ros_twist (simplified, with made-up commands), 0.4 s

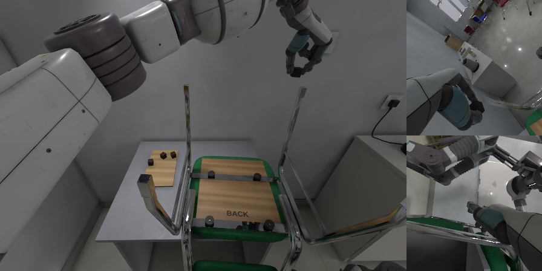R 441 -320 696, 62 69 -37, -61 72 33, 0, tips 83 118 98, 33 101 130, 7 105 137. L 804 -307 1257, 33 -3 -94, 7 100 0, 8, tips 24 -37 153, 26 -76 155, 9 -55 78. Base. Head 0 35. Camera 227 -1 1399, 81 0 -58, 0 -100 0

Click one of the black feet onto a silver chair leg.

right_twist: {linear: {x: 0.000, y: 0.000, z: 0.000}, angular: {x: 0.00, y: 0.00, z: 0.00}}
right_gripper: {position: 0.000}
right_thumb: {thumb_x: 0.000, thumb_y: 0.000, thumb_z: 0.000}
right_index: {index_x: 0.000, index_y: 0.000, index_z: 0.000}
right_middle: {middle_x: 0.000, middle_y: 0.000, middle_z: 0.000}
left_twist: {linear: {x: 0.007, y: -0.064, z: 0.003}, angular: {x: -0.01, y: 0.00, z: 0.02}}
left_gripper: {position: 0.000}
left_thumb: {thumb_x: 0.000, thumb_y: 0.000, thumb_z: 0.000}
left_index: {index_x: 0.000, index_y: 0.000, index_z: 0.000}
left_middle: {middle_x: 0.000, middle_y: 0.000, middle_z: 0.000}
cmd_vel: {linear: {x: 0.000, y: 0.000}, angular: {z: 0.000}}
head: {pan: 0.00, tilt: 0.00}
